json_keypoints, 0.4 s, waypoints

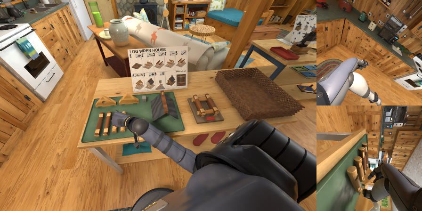R 574 -127 63, 73 -32 -60, 47 87 11, 19, tips 15 23 124, 15 71 126, 6 44 74, -10 40 66, -21 39 60. L 485 384 507, 89 -7 -45, 6 -96 28, 96, tips 15 12 123, 21 -106 124, 4 -106 125, -13 -107 122, -28 -104 102. Base. Head -36 48. Camera 132 -73 622, 53 -38 -76, -58 -81 -1
{"right": {"points": [486.3, -88.1, 134.5, 565.0, -144.0, 60.5, 583.4, -110.0, 64.7], "thumb": [14.8, 23.3, 124.3], "index": [15.1, 70.7, 125.7], "middle": [6.1, 43.6, 73.9], "ring": [-9.7, 40.0, 65.7], "little": [-21.3, 39.0, 59.5]}, "left": {"points": [378.2, 392.8, 560.5, 488.9, 328.7, 522.7, 481.4, 439.9, 490.6], "thumb": [15.0, 12.0, 123.1], "index": [21.1, -105.7, 124.2], "middle": [4.0, -106.2, 125.3], "ring": [-12.5, -106.9, 121.5], "little": [-28.1, -104.4, 102.2]}, "base": [0.0, 0.0, 0.000], "head": [-0.623, 0.839]}

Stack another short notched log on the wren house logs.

{"right": {"points": [486.9, -89.4, 93.8, 565.7, -145.0, 19.9, 583.9, -111.4, 24.1], "thumb": [14.7, 22.6, 124.3], "index": [15.0, 70.3, 125.7], "middle": [6.1, 43.7, 74.2], "little": [-20.7, 39.1, 59.0]}, "left": {"points": [378.0, 392.6, 560.5, 488.6, 328.7, 522.6, 481.1, 439.9, 490.6]}, "base": [0.2, 0.0, 0.000]}
